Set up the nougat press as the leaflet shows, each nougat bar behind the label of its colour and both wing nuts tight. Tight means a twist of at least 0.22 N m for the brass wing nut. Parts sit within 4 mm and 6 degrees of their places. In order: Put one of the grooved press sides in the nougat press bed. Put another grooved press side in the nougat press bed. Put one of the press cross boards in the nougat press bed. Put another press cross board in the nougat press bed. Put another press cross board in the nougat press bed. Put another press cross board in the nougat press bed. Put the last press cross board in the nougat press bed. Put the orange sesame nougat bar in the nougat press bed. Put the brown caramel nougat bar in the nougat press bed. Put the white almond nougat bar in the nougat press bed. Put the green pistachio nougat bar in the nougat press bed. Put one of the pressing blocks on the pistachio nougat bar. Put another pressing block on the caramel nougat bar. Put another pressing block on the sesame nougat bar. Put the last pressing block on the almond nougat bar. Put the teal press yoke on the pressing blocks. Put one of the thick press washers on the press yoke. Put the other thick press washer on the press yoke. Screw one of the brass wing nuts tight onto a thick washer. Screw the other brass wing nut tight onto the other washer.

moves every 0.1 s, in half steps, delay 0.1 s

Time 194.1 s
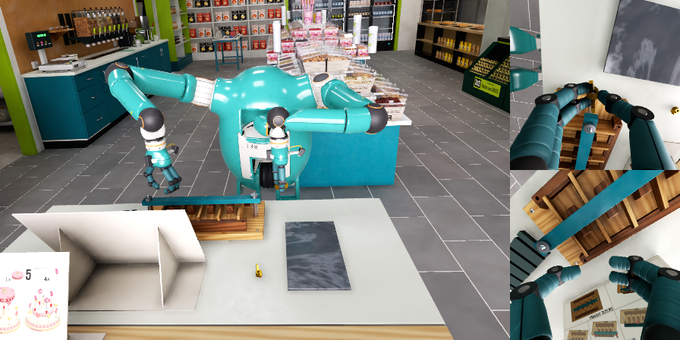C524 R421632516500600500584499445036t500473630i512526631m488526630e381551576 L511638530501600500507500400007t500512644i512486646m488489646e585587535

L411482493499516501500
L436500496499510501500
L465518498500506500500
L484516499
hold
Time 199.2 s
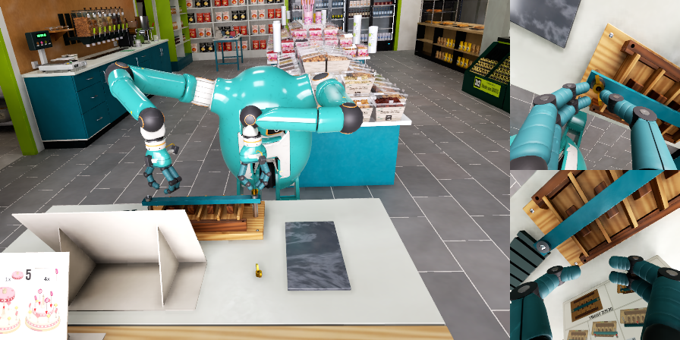C524 R421632516501600500584499445036t500473630i512526631m488526630e381550576 L493637533499600500406498465016t500518646i512483646m488486646e568585532

L541502530501514499500t500514499i500488500
L548500509503514500500t500511499m500490500
L547500487501514501500
L537500466500514500500
L520500452499514499500t500497500
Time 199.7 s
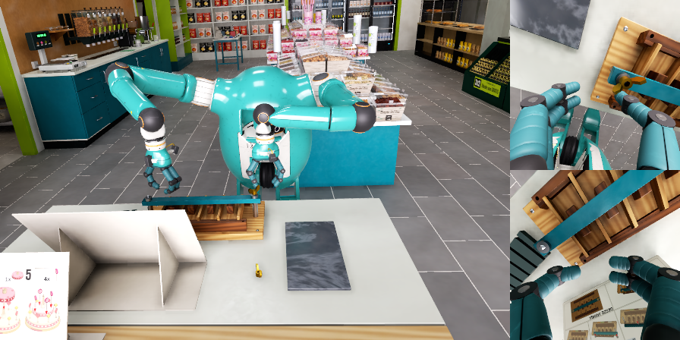C524 R421632516501600500584499445036t500473630i512526631m488526630e381551576 L503638536498600500402498479051t500538645i512470646m488471646e578585533

L499502448499514499500t500495500
L480502449500512500500t500494500
L462500467500512500500t500497500
L452500489500512500500
L453500513499514499500t500501501
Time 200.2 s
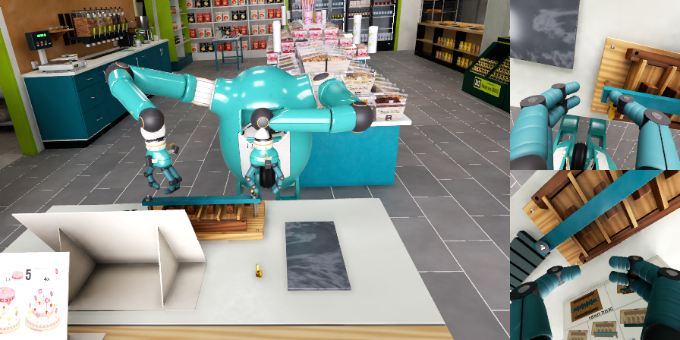C524 R421632516500600500584500445036t500473630i512526631m488526630e381551576 L500638525499600501400499492042t500529645i512470646m488470646e576584533

L466500531499514501500
L486500542499514501500t500502501
L504500544500514500500t500503501
L525502534500514500500
L542502520500514500500
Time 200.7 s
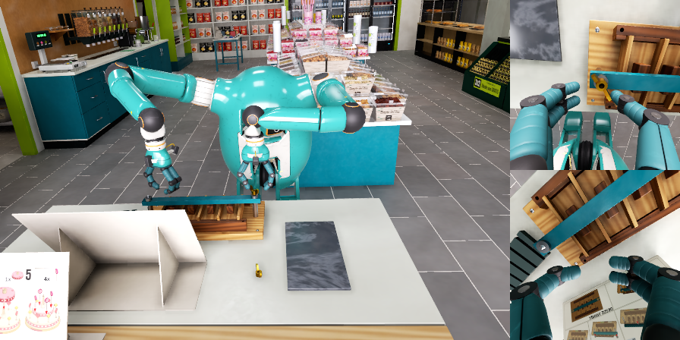C524 R421632516501600500584499445036t500473630i512526631m488526630e381551576 L495638534499600500400499505045t500532646i512470646m488470646e570585532

L547500499500514500500
L543500478501514499500t500498499
L528500460501514499500t500497499
L513500451500512500500t500495499
L490500450500512500500
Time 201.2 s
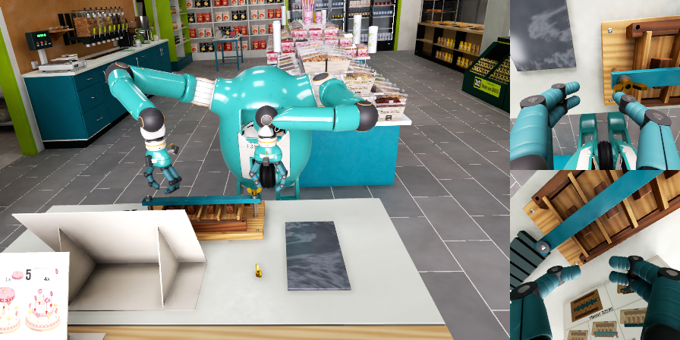C524 R421632516501600500584499445036t500473630i512526631m488526630e381551576 L505638530499600501402499519047t500534646i512470646m488470646e580584534

L470500456500514500500t500496499
L456502476500514500500
L451502498497512500500
L458500520497512500500t500502501
L470500535500514500500t500504501
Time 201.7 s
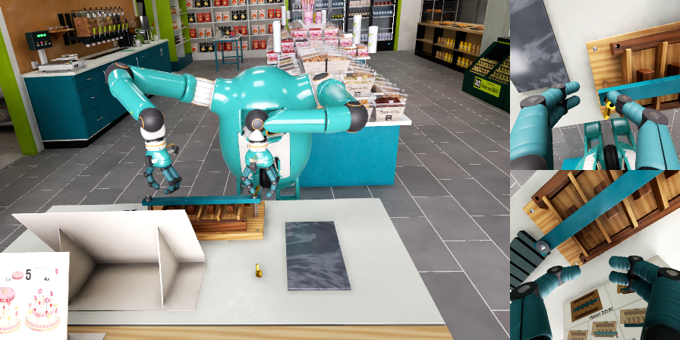C524 R421632516500600500584499445036t500473630i512526631m488526630e381551576 L496638523499600500405499531039t500527644i512470646m488470646e571584532

L491502542500514500500t500505501
L511502542500514500500t500505501
L531500531500514500500t500504501
L542500514500514500500
L545500492501514501500
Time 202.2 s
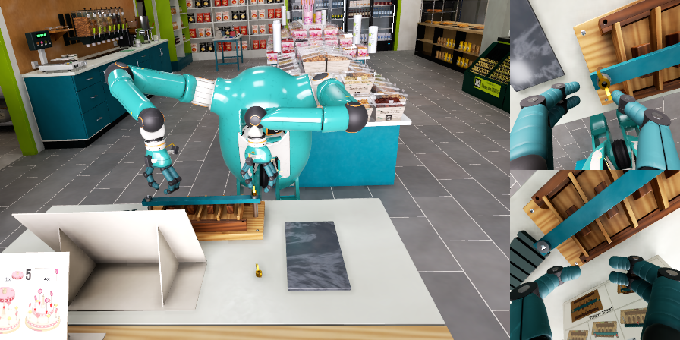C524 R421632516501600500584499445036t500473630i512526631m488526630e381551576 L497638532499600500410499543046t500533646i512470646m488470646e571584532

L540500472501514501500
L523500458500514500500t500497500
L503500449499514499500
L480500452499514499500t500495499
L463502463500514500500
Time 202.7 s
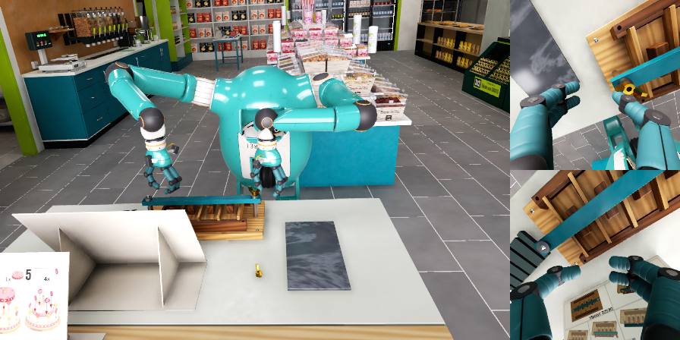C524 R421632516501600500584499445036t500473630i512526631m488526630e381551576 L503638523499600500417499555046t500533646i512470646m488470646e579584533

L452502486500512500500t500497499
L450500507500512500500
L460500525499514501500t500501500
L474500540499514501500t500503501
L497500545500514500500t500504501
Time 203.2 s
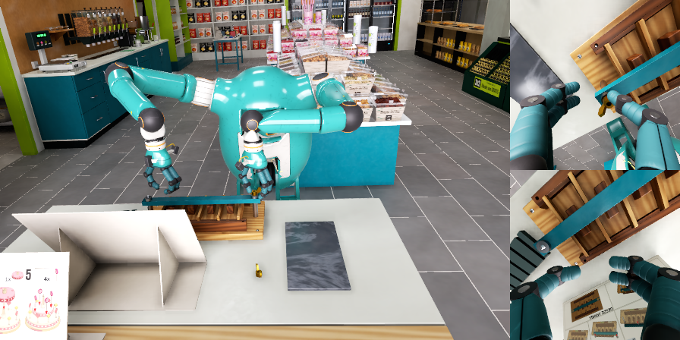C524 R421632516501600500584499445036t500473630i512526631m488526630e381551576 L492638523498600500424498565040t500527644i512470646m488470646e568584532

L518502541500514500500t500505501
L535502524500514500500t500505501
L544500507500514500500
L542500486501514499500
L534500466501514499500
